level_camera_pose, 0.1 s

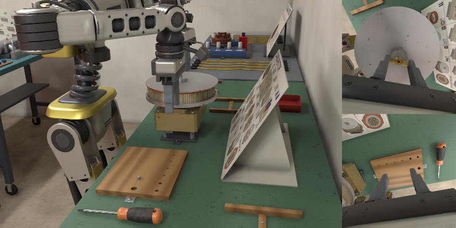R -8 317 895, 0 100 0, -23 0 -97, 50. L 22 297 1206, 10 99 10, 72 0 -70, 41. Base. Camera 529, -1 36 93, 100 4 0
R498579474500600500477500403050 L506574552510599510572500430041 B500500500

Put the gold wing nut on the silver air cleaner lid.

L506575552510599510572500430035
